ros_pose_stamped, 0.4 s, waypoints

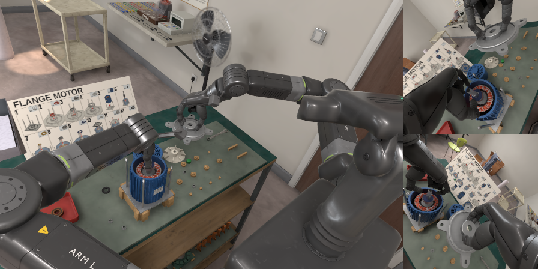R 496 -161 1135, 0 0 -100, 91 42 0, 37, tips 16 21 124, 23 72 125, 6 73 126, -10 43 56, -22 42 51. L 483 3 1070, -4 -9 -99, -87 50 -1, 22, tips 17 -21 107, 17 -71 108, 6 -44 68, -10 -42 60, -22 -41 55. Base. Camera -4 337 1664, 52 -59 -62, -64 -75 17
right_pose: {position: {x: 0.4957, y: -0.1614, z: 1.1349}, orientation: {x: -0.538, y: -0.843, z: 0.000, w: 0.002}}
right_gripper: {position: 0.0368}
right_thumb: {thumb_x: 0.0155, thumb_y: 0.0211, thumb_z: 0.1243}
right_index: {index_x: 0.0233, index_y: 0.0723, index_z: 0.1253}
right_middle: {middle_x: 0.0058, middle_y: 0.0734, middle_z: 0.1256}
right_ring: {ring_x: -0.0103, ring_y: 0.0428, ring_z: 0.0557}
right_little: {little_x: -0.0221, little_y: 0.0422, little_z: 0.0509}
left_pose: {position: {x: 0.4831, y: 0.0026, z: 1.0698}, orientation: {x: 0.499, y: -0.865, z: 0.031, w: 0.041}}
left_gripper: {position: 0.0218}
left_thumb: {thumb_x: 0.0169, thumb_y: -0.0206, thumb_z: 0.1070}
left_index: {index_x: 0.0171, index_y: -0.0711, index_z: 0.1077}
left_middle: {middle_x: 0.0064, middle_y: -0.0437, middle_z: 0.0675}
left_ring: {ring_x: -0.0098, ring_y: -0.0417, ring_z: 0.0602}
left_little: {little_x: -0.0218, little_y: -0.0406, little_z: 0.0545}
base: {forward: 0.0000, left: 0.0000, turn_left: 0.000}

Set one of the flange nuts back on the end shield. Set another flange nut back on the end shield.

right_pose: {position: {x: 0.4869, y: -0.0695, z: 1.1416}, orientation: {x: -0.538, y: -0.843, z: 0.000, w: 0.001}}
right_gripper: {position: 0.0223}
right_thumb: {thumb_x: 0.0165, thumb_y: 0.0411, thumb_z: 0.1194}
right_index: {index_x: 0.0227, index_y: 0.0630, index_z: 0.1232}
right_middle: {middle_x: 0.0060, middle_y: 0.0630, middle_z: 0.1224}
right_ring: {ring_x: -0.0105, ring_y: 0.0431, ring_z: 0.0554}
right_little: {little_x: -0.0217, little_y: 0.0422, little_z: 0.0509}
left_pose: {position: {x: 0.4812, y: 0.0774, z: 1.1242}, orientation: {x: 0.498, y: -0.863, z: 0.085, w: -0.020}}
left_gripper: {position: 0.0248}
left_thumb: {thumb_x: 0.0160, thumb_y: -0.0192, thumb_z: 0.1069}
left_index: {index_x: 0.0162, index_y: -0.0739, index_z: 0.1077}
left_middle: {middle_x: 0.0064, middle_y: -0.0437, middle_z: 0.0735}
left_ring: {ring_x: -0.0098, ring_y: -0.0408, ring_z: 0.0642}
left_little: {little_x: -0.0218, little_y: -0.0406, little_z: 0.0573}
base: {forward: 0.0000, left: 0.0001, turn_left: 0.000}
